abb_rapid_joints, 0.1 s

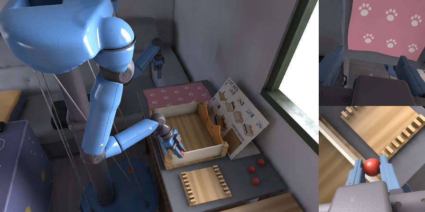R joints -23 -31 124 -31 -75 62, 334 -229 149, 46 -34 -82, -60 -80 0, 29. L joints 35 4 112 0 -115 -35, 378 427 202, 0 0 -100, 0 -100 0, 94. Torso joints 778. Base. Camera 55 -867 1082, 19 72 -67, 97 -25 0
T_ROB_R: MoveAbsJ [-22.5,-31.0,123.9,-30.7,-75.4,62.3], vmax, fine, tool0;
T_ROB_R: g_MoveTo 28.9;
T_ROB_L: MoveAbsJ [35.3,3.8,111.6,0.0,-115.2,-35.3], vmax, fine, tool0;
T_ROB_L: g_MoveTo 94.0;
Set_torso [778.2];
Set_base [0.0,0.0,0.0];

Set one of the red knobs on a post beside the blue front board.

T_ROB_R: MoveAbsJ [-36.7,-35.0,127.4,-33.8,-83.6,77.2], vmax, fine, tool0;
T_ROB_R: g_MoveTo 0.0;
T_ROB_L: MoveAbsJ [35.3,3.9,111.5,0.0,-115.1,-35.2], vmax, fine, tool0;
Set_base [0.0,-0.1,0.0];
